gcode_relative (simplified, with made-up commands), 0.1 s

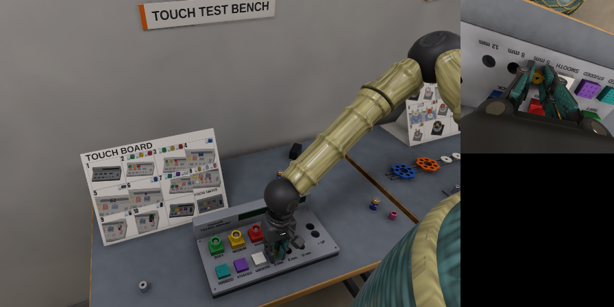R 499 19 53, 1 -1 -100, -4 100 -1, 20. Base. Camera 52 279 799, 76 -22 -61, -29 -96 -1

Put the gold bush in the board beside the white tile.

G91 G1 X0.0 Y0.0 Z0.0 A0.0 B0.0 C0.0 S34.3
